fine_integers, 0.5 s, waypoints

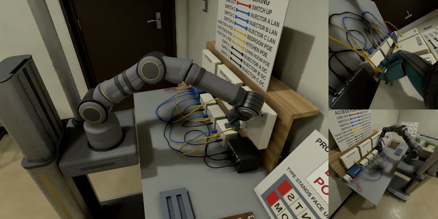R 570 -78 913, 22 1 -98, 0 100 0, 10, tips 13 28 104, 20 50 105, 6 50 105. Base. Camera 221 -643 1455, 10 81 -58, 98 -18 -7
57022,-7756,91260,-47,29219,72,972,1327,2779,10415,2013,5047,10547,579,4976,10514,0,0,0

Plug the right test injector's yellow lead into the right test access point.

58033,-7781,91277,-676,29467,139,0,1319,3535,10230,1921,4651,10448,449,4482,10323,-1,17,1
